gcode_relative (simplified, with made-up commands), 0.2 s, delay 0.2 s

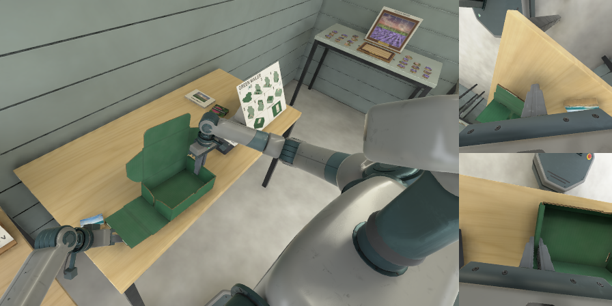R 647 -170 41, -3 15 -99, -20 97 16, 9. L 555 225 24, 10 -52 -85, 57 73 -38, 0. Base. Camera 109 257 910, 45 -52 -73, -63 -76 14

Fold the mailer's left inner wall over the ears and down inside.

T1 G91 G1 X-0.9 Y3.5 Z0.5 A-3.1 B-0.5 C-0.1 S0.0
T2 G91 G1 X3.7 Y-17.1 Z18.6 A-1.0 B4.2 C6.9 S0.3
